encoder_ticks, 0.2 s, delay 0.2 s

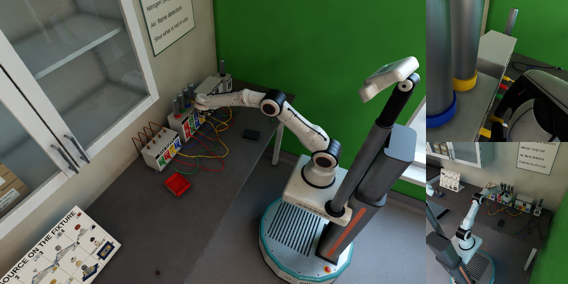R joints -1 48 65 -65 68 102, 849 -122 942, 34 -1 -94, -1 -100 1, 1, tips 22 50 154, 26 81 157, 9 64 89, -15 61 79, -32 60 72. Torso joints 507. Base. Camera 70 903 2049, 39 -55 -73, -86 -51 -7
2035,2593,2791,1308,2821,3211,1,22,50,154,26,81,157,9,64,89,-15,61,79,-32,60,72,507,0,0,2048

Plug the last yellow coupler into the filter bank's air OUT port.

2036,2567,2843,1308,2800,3232,9,24,44,154,25,88,156,9,63,95,-15,59,84,-31,58,76,507,0,0,2048
